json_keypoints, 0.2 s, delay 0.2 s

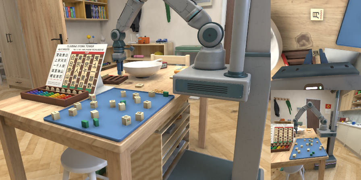R 581 39 86, 1 0 -100, -22 97 0, 23. Base. Camera -159 1058 334, 51 -81 -28, -85 -52 -5
{"arm": {"points": [579.8, 39.5, 206.0, 585.6, 18.4, 86.1, 576.0, 60.3, 86.0]}, "base": [0.0, 0.0, 0.000]}

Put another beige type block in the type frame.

{"arm": {"points": [670.7, 23.8, 205.8, 686.0, 14.5, 86.0, 657.8, 32.0, 85.6]}}
